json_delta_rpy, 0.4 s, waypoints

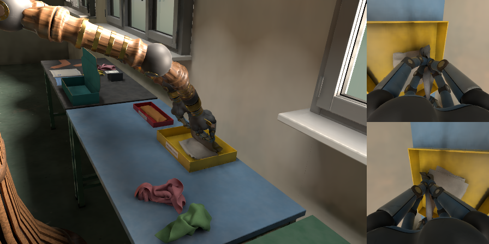R 906 -162 116, 51 0 -86, -61 70 -36, 2, tips 0 -8 183, 8 3 183, -1 14 180, -14 -2 177. L 905 36 116, 52 1 -86, 60 71 37, 3, tips 0 5 180, 11 -3 179, 0 -17 178, -14 0 178. Base. Camera 84 -1303 808, 46 79 -40, 88 -47 6

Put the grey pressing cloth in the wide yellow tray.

{"right": {"position": {"x": -30.7, "y": -0.6, "z": -27.3}, "rotation": {"roll": 0.0, "pitch": 2.9, "yaw": 0.0}, "grip": 0.00, "thumb": {"thumb_x": 0.0, "thumb_y": 14.7, "thumb_z": -7.4}, "index": {"index_x": -18.0, "index_y": -3.1, "index_z": -9.5}, "middle": {"middle_x": 0.8, "middle_y": -14.8, "middle_z": -8.5}, "ring": {"ring_x": 7.1, "ring_y": 2.1, "ring_z": -4.6}}, "left": {"position": {"x": -31.1, "y": -0.8, "z": -28.2}, "rotation": {"roll": -0.3, "pitch": 2.9, "yaw": 0.0}, "grip": 0.00, "thumb": {"thumb_x": 0.0, "thumb_y": -9.0, "thumb_z": -5.3}, "index": {"index_x": -13.1, "index_y": 3.3, "index_z": -7.3}, "middle": {"middle_x": -0.3, "middle_y": 11.1, "middle_z": -5.8}, "ring": {"ring_x": 9.3, "ring_y": -0.3, "ring_z": -5.1}}}
